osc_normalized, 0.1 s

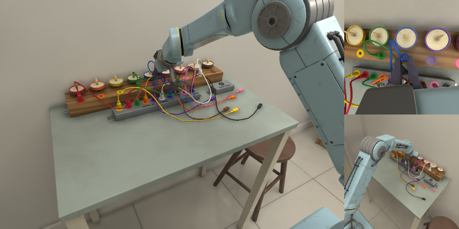R 764 134 891, 62 17 -77, 26 -97 0, 11. Base. Camera 91 419 1244, 71 -38 -60, -45 -89 2

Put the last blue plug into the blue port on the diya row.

[-0.005, 0.006, -0.037, 0.000, 0.000, 0.000, 1.00, 0.000, 0.000, 0.000]
